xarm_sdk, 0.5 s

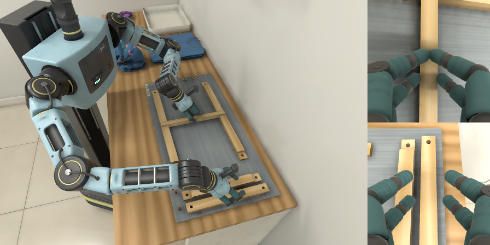R 698 -260 99, 61 36 -71, 51 -86 0, 37, tips 19 -27 131, 19 27 131, -19 27 131, -19 -26 131. L 491 77 45, 55 15 -82, 49 -85 18, 0, tips 19 8 128, 19 -7 127, -19 -17 131, -19 18 131. Base. Camera 623 -629 798, -17 64 -75, 96 26 1
right.set_servo_cartesian([698.3, -260.1, 98.7, 180.0, -44.8, 30.5])
right.set_gripper_position(282)
right.move_thumb(18.6, -26.6, 131.2)
right.move_index(18.6, 26.7, 130.9)
right.move_middle(-18.6, 26.7, 131.3)
right.move_ring(-18.6, -26.5, 131.4)
left.set_servo_cartesian([491.5, 77.2, 44.9, 167.8, -32.9, 36.9])
left.set_gripper_position(0)
left.move_thumb(18.6, 7.7, 128.0)
left.move_index(18.6, -6.8, 126.9)
left.move_middle(-18.6, -17.4, 130.7)
left.move_ring(-18.6, 17.8, 130.6)
base.move(0.0, 0.0, 0.0)

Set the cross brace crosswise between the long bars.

right.set_servo_cartesian([698.5, -260.6, 98.5, 179.9, -44.7, 30.6])
right.set_gripper_position(286)
right.move_thumb(18.6, -26.6, 131.3)
right.move_index(18.6, 26.9, 131.5)
right.move_middle(-18.6, 27.1, 131.4)
right.move_ring(-18.6, -26.9, 131.4)
left.set_servo_cartesian([493.6, 72.9, 43.4, 180.1, -33.2, 30.1])
left.move_thumb(18.6, 0.2, 123.7)
left.move_index(18.6, 4.9, 120.2)
left.move_middle(-18.6, 5.6, 120.0)
left.move_ring(-18.6, -6.0, 119.9)
